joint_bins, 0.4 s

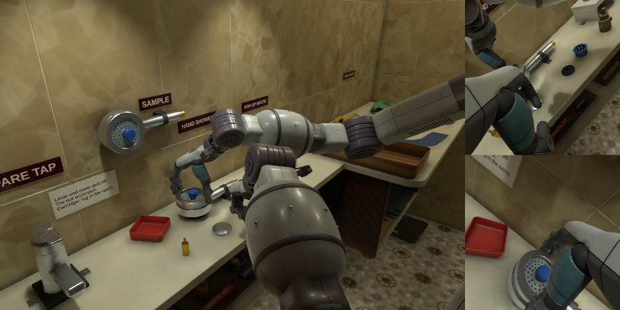R joints 76 5 -59 79 16 -80 53, 822 168 874, 2 0 -100, 100 8 3, 99, tips 21 -2 153, 34 117 155, 9 118 154. L joints 40 47 -29 125 39 -74 21, 596 196 865, -1 1 -100, -91 42 1, 16, tips 24 -33 134, 25 -84 135, 9 -55 93. Torso joints 480. Camera 226 749 1348, 55 -73 -39, -80 -60 -2

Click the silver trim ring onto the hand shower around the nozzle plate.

126 128 128 127 127 130 128 181 129 128 128 128 128 128 128 128 128 128 128 128 128 128 128 128 35 128 128 128 128 128 128 128 128 128 128
